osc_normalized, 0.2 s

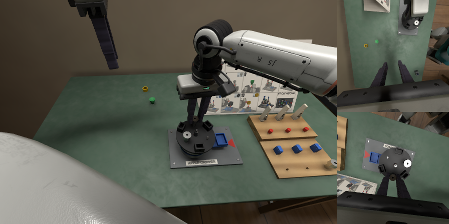R 454 91 124, 0 0 -100, -60 80 0, 23. L 399 329 308, 0 0 -100, -75 -66 0, 39. Base. Camera 139 35 511, 59 29 -76, 44 -90 0

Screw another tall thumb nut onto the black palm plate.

[0.002, -0.005, 0.000, -0.001, -0.001, -0.641, 1.00, 0.000, 0.000, 0.000, 0.000, 0.000, 0.000, 0.40, 0.000, 0.000, 0.000]
